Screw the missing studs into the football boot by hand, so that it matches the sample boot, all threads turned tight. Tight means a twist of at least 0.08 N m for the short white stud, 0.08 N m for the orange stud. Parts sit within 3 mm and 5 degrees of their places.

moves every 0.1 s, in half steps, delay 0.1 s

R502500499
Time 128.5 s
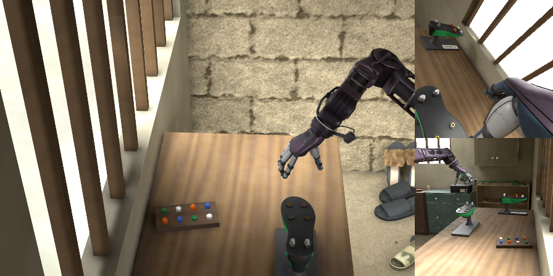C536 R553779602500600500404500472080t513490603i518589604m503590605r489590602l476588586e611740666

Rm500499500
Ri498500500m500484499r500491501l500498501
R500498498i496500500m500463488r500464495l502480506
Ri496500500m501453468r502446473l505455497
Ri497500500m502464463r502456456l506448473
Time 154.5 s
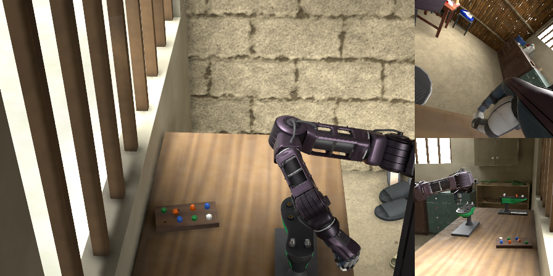C536 R577818558501600500587500451004t513526604i514548605m506538552r492536547l482535543e546767632

R502456500e500456502
R502456499e500456502
R502454499e500456502
R502456500e500456502
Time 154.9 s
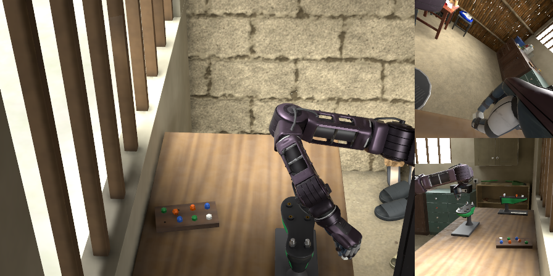C536 R577808558501600500587499451004t513526604i514548605m506538552r492536547l482535543e546758631

R502456500e500456502
R502454500e500454502
R504458499e500456502
R504468499e500460502
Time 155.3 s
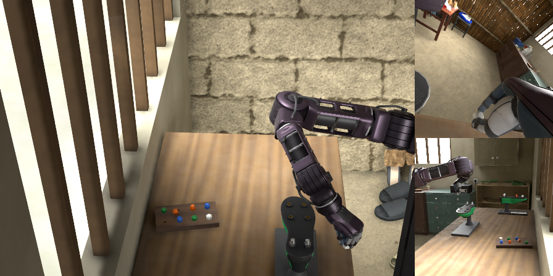C536 R577799558501600500587500451004t513526604i514548605m506538552r492536547l482535543e546748631

R502480500e500476502
R502492500e500492502
hold
hold
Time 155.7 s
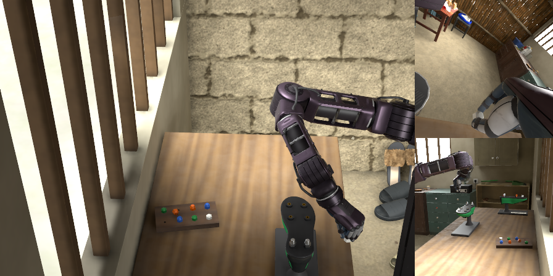C536 R577796558501600500587500451004t513526604i514548605m506538552r492536547l482535543e546745631

hold
hold
B499499493
B496498479
B494496462
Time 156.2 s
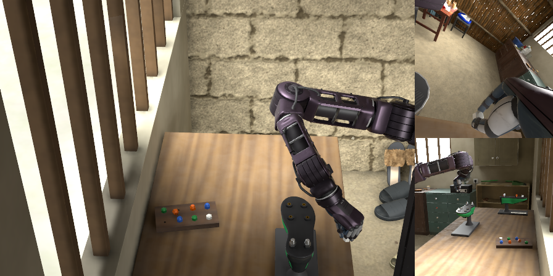C536 R575796560501600501586500449004t513526604i514548605m506538552r492536547l482535543e546745635

B491495448
B490494439
B488493432
B488493431
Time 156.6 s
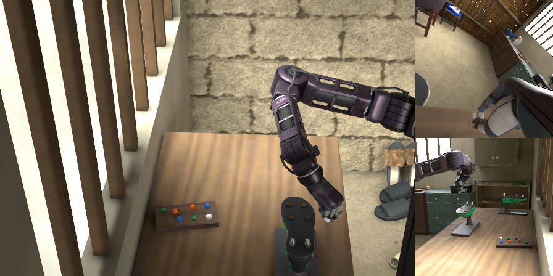C536 R565796583501600500575500434004t513526604i514548605m506538552r492536547l482535543e549745661

B489494433
B490494439
B491495449
B493496462
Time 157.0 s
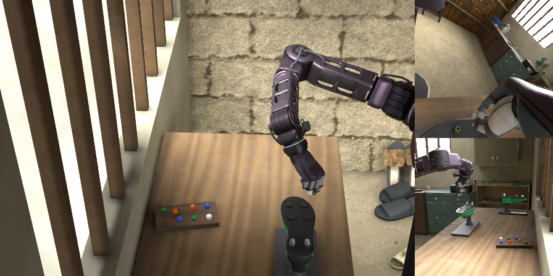C536 R559795605501600500563499423004t513526604i514548605m506538552r492536547l482535543e556745682

B497498478
hold
hold
Rt504523491
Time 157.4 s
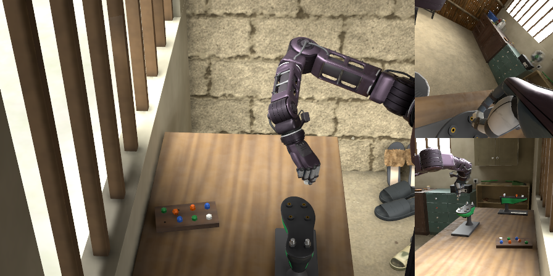C536 R558796612501600500559500419004t513526604i514548605m506538552r492536547l482535543e560745692

hold
hold
R504504501500490500500
R501510502500478500500
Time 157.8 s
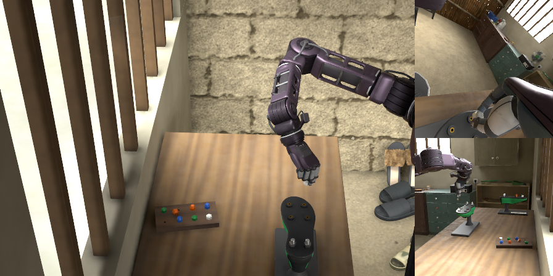C536 R558796612501600500561499421004t514526604i514548605m506538552r492536547l482535543e560745692

R501518504500466500500
R501524506500458500500
R503528507500450500500
R503530507502444500500e485510459
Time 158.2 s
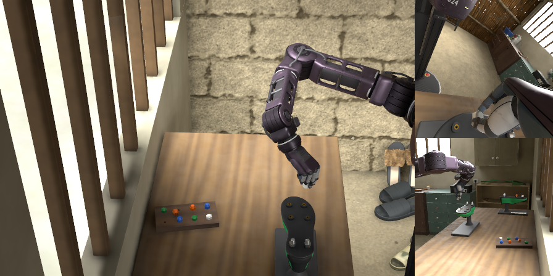C536 R558801614501600500582499443004t514526604i514548605m506538552r492536547l482535543e557748687

R503532505502440500500e485506451
R503532503500440500500e486510454
R502528500500448500500e490500455
R502522500500458502500e496482458
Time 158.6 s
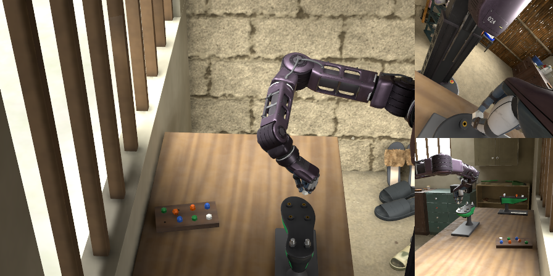C536 R558808615501600500598499481004t514526604i514548605m506538552r492536547l482535543e554749676

R504516501500470502500e500474465
R504510499500480500500e502480476
R502504499500490500500e501488486
hold
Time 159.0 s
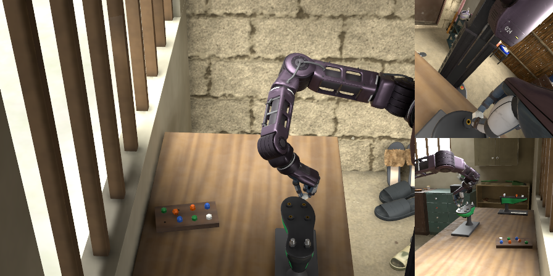C536 R558810615501600500600499498004t514526604i514548605m506538552r492536547l482535543e554745671

hold
hold
R502508499
R502518499
R502520499
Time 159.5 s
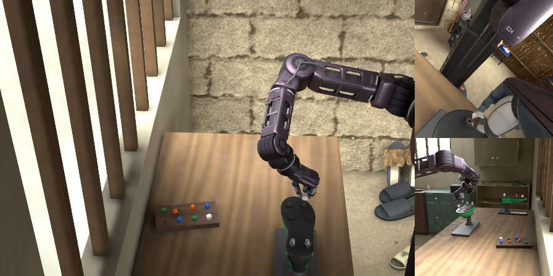C536 R558811615501600500600499498004t514526604i514548605m506538552r492536547l482535543e554745670

R502518499t502522491
R502514499
R502508499
R504506501
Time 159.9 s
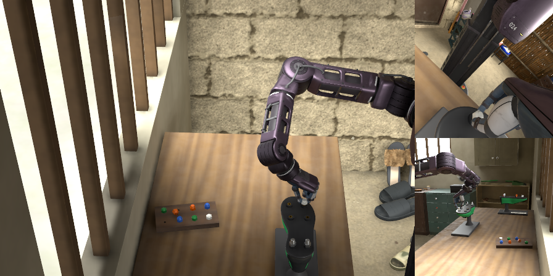C536 R558815615501600500600499498004t514526604i514548605m506538552r492536547l482535543e554748670

R504506501
hold
hold
R502502499500522500500
R502502499500550500500
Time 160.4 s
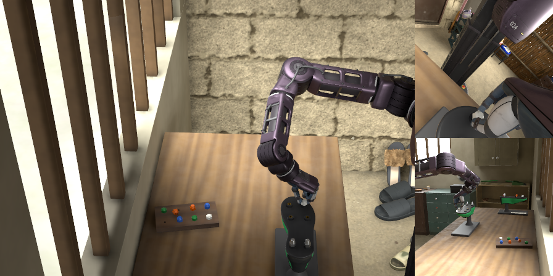C536 R558816615501600500600499496005t514526604i514548605m506538552r492536547l482535543e554748671

R504502501500580500500e509520574
R502504500500600500500e516536596
R502502500500612500500
R502502500500612500500
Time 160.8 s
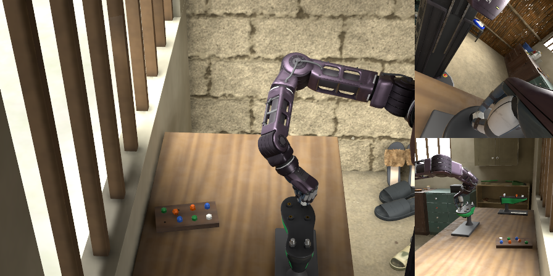C536 R558816615500600500585500448004t513526604i514548605m506538552r492536547l482535543e556752683

R502502500500602500500e529504568
R501502502500594500500
R501502502500588500500
R504502501498580500500e515512530
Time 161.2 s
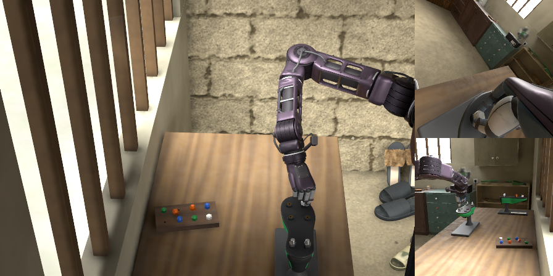C536 R558816615500600501519501402004t512527604i514549605m506538552r492536547l482535543e562751699

R504504501498580500500e509532523
R503504503500584500500
R503502503500592500500
R503502503500598500500
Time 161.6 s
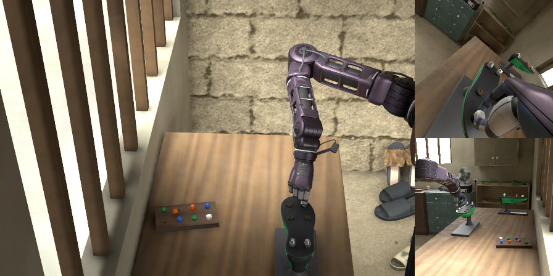C536 R558816615500600500468500405003t511528603i514550606m506538552r492536547l482535543e563755702

R503502503500608500500t506519493
R506502501500610500500e461472403
R508504500500600500500e473412372
R508502502502592500500e496374351
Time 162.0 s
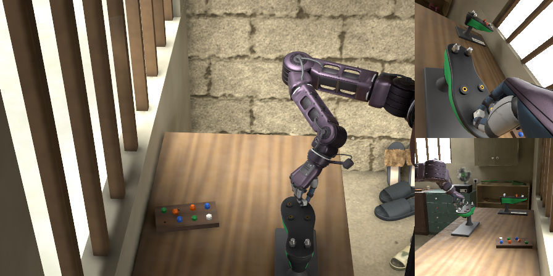C536 R557816615501600499408500461003t512528604i514550606m506538552r492536547l482535543e556748682

R505500503502596500500e517380348
R505502503502606500500e528412357
R505502503502612500500e539434369
R507502504502614500500e548444382
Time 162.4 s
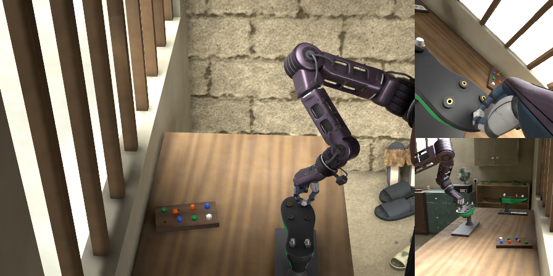C536 R557816615500600499402500521003t514528604i514551606m506538552r492536547l482535543e559731659

R506500501502588500500e541462415
R506500499502542500500t500519493i504476489
hold
hold
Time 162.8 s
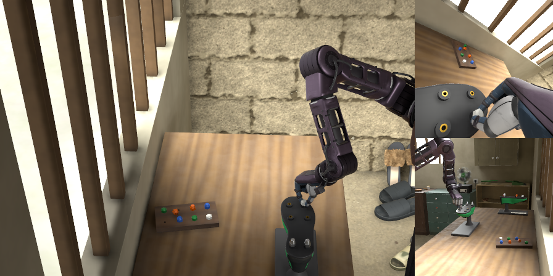C536 R558816615499600500431499572003t516528604i513550606m506538552r492536547l482535543e566723642

Rt499519493i504478490
R506502499500496500500t499509497i501489496
R506502499500490500500t500499500i500501500
R506500499500478498500t500497500i500502500
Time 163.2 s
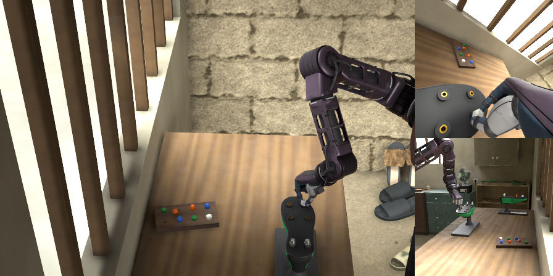C536 R558816615499600500430499571004t516527604i513551606m506538552r492536547l482535543e566723642

R504500501500462498500t500495500i500503500
R502500500500430500500t499494500i500505499m500499502r500499502l500499502
R500500498500398500500t498497500i500505499m500499504r500498503l500499503e483504570
R502500499498384500500t498499501i500503500m500500505r500498506l501498504e467528613
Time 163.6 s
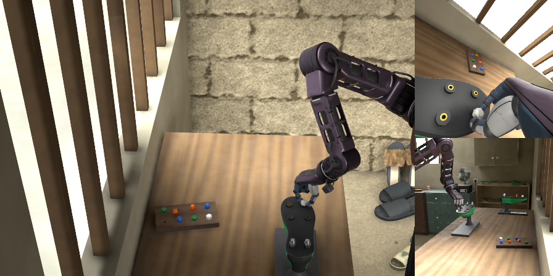C536 R558816615500600500408500538011t516522604i513556605m506537553r492536548l482534544e565722650

R502500500498380500500t498500500m500500505r500500504l501499504e466550646
R500500500498380500500t498500500m499500505r500500502l500500503e477566665
R500502498500382500500i500499500m499500502r500500502l500500502e494574665
R500500498500392502500m500500502e511566636
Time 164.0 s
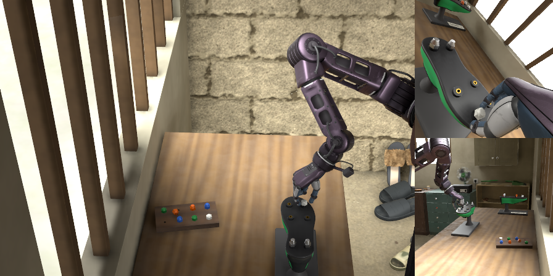C536 R558817615501600500412501453013t513522604i513558606m505537560r492535553l482533548e560735682

R500500498498404501500m500500502l500500501
R500500498498414500500r500500502l500500501
R499500498498428500500
R499498498498436500500m500500501
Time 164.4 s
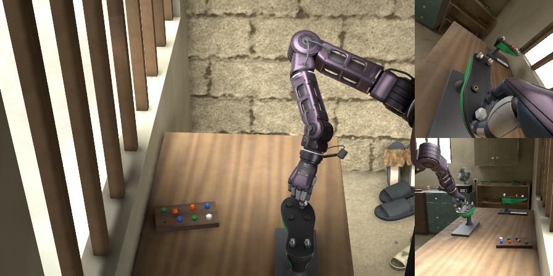C536 R558817615501600500456501410012t513522604i513557606m505537561r492534554l482533549e562740695

R498498500500440500500e501516513
R499498498500438502500e496534509
R502500499500432502500e490554506
R504500499500426500500e486564499
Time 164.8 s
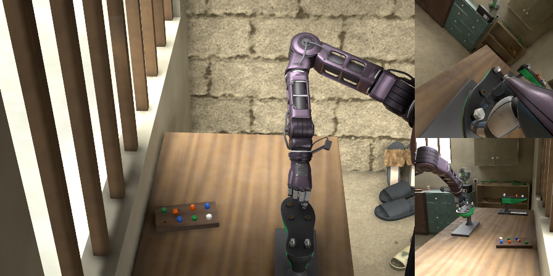C536 R557817615500600500506500400012t513522604i513557606m505537562r492534556l482533549e562748698

R504500499500422500500
R502500499500406500500
R502500499500388500500
R503500497500380500500e469506413
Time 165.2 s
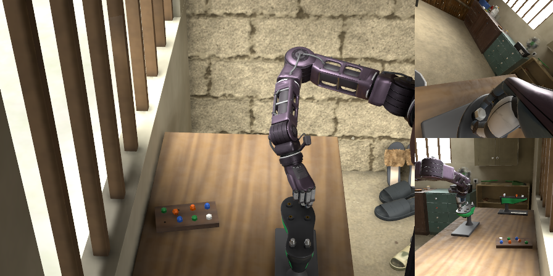C536 R557817615500600501564500423012t513522604i513557606m505537562r492534556l482533549e557756689

R503500497500386500500
R502498499500426500500
hold
Re499490494
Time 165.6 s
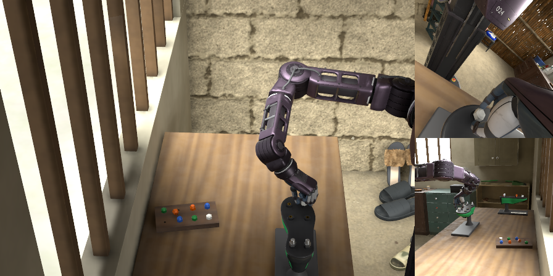C536 R557817615501600500598499478012t513522604i513557605m505537562r492534556l482533549e554756677

hold
hold
R505500497500474500500t500504500i500495500e498486475
R504498499500448500500e498464448
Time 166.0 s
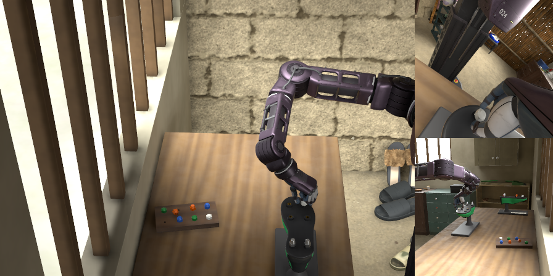C536 R557817615501600500598499478012t513522604i513557605m505537562r492534556l482533549e554755676

R504498499500450500500i500494500e501454443
R502498499500466502500t500503500i501494500e504458456
R502498500500482502500t500499500i501494500
Rt500502500i501495499
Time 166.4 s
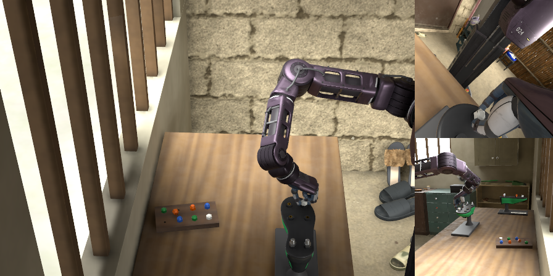C536 R558817615501600500599499510006t513525604i513552606m505537562r492534556l482533549e554747666

R502500500t501511497i502488495m500500498r500500498l500500499
R502500500502504500500t502520493i503481491m500500497l501500498
R502500500502524500500t502522492i504479490r500500497
R502498500500548500500i504478490m500500497l501500498
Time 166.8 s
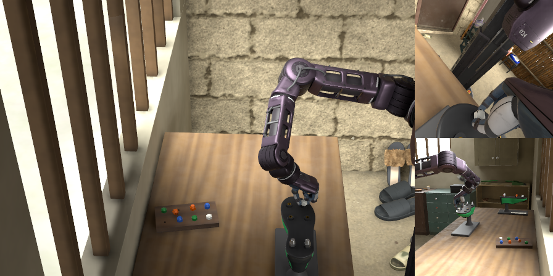C536 R558817615500600501600500510004t513526604i513549605m505537560r492534554l482533548e554746667

R502498500500580500500r500500498l500500498e505520575
R502500499500604500500m500500497r499500498e511540603
R502500500500616500500t504521492r499500498l500500498e520542614
R502498500498616500500
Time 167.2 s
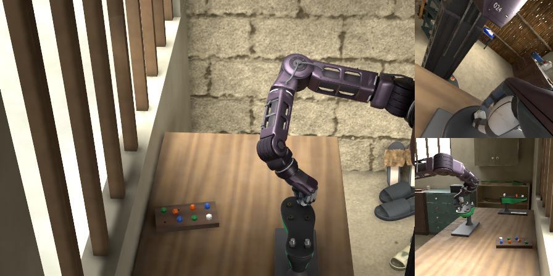C536 R558817615500600501587500450004t511527604i513549605m505537557r492534551l482533546e556752685

R502498500498608500500m500500498r500500498l500501498
R502498500500600500500e530500567
R502500500500592500500
R502500500500586500500t505520492m500500498r500501498l500501499e518504535
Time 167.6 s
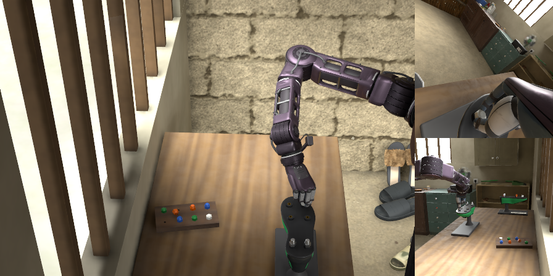C536 R558817615501600501528501404003t511527604i513550605m505537555r492534549l482534544e562752699

R504498501500580500500e513524530
R503500503500582500500e508538520
R503500503500590502500
R504498501500596502500
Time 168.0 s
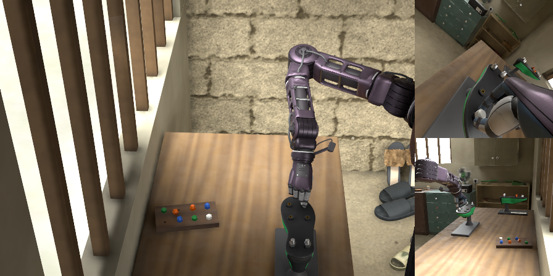C536 R557817615501600500468501405003t512528604i513551606m506537554r492535548l482535543e563757702

R504498501500604502500
R504498501500612500500e462484417
R507500497500606500500e464432383
R507500497502594500500e483382356
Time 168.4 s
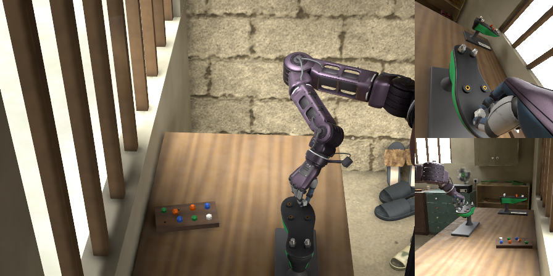C536 R557817615502600499412501453003t513528604i513551606m506537553r492535548l482535543e556752685

R504498501503594503500e506368345
R503498503503604503500e527384342
R503498503504612501500e546408350
R503498503502618500500e556426365
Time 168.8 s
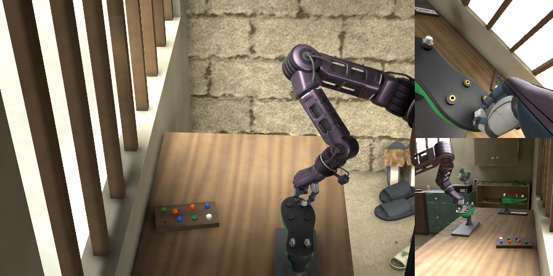C536 R557817615500600499403500523003t513528604i513551606m506537553r492535548l482535543e561729654

R504496501501602502500e551452399
R504496499501556502500
R504498499500516500500
hold
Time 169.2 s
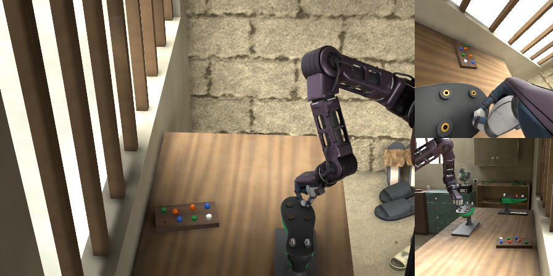C536 R557817615499600500431499573003t514528604i513550606m506537553r492535548l482535543e567723641

hold
hold
R504498499500496500500t501516494i504480492m500501499r500501499
R504498499500490500500t500507498i501491497
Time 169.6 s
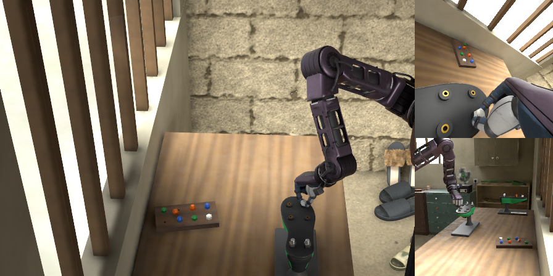C536 R557817615499600500431500572003t514528604i513550606m506537553r492535548l482535543e567723641

R504498499500478500500t500499500i500501500m500499500r500499500e505490503
R504498499500464500500t500497500i500503500m500499501r500499501
R502498500500434500500t500495500i500504500e489498538
R502498500500406500500t499494500i500505499m500500502r500500502l500500501e472512574
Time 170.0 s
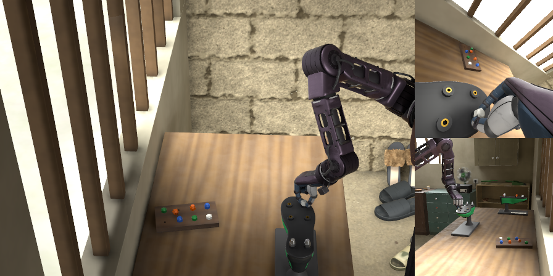C536 R558817615500600500417500556007t515526604i513554606m506537553r492535548l482535543e567721644

R502500500500394500500t499497500m500500505r500499505l501498503e463526606
R502500500500392500500t499499500m500499505l500498504e466542628
R502500499498392500500i500501500m500500505r500500503l500499502e476554646
R502498499498392500500i500499500m500500504r500500502l500500501e490562654
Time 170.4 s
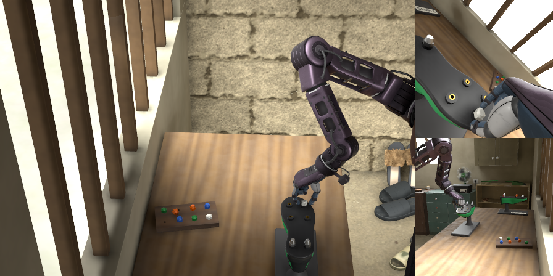C536 R557817615500600500402500482012t514522604i513558605m506536558r492534552l482533547e560729670

R502498500500392502500t499500500m500501503r500500502l500500501e507564645
R502500500500396502500m500500502
R502500499498410500500r500500502l500500501
R501498496498422500500l501500501
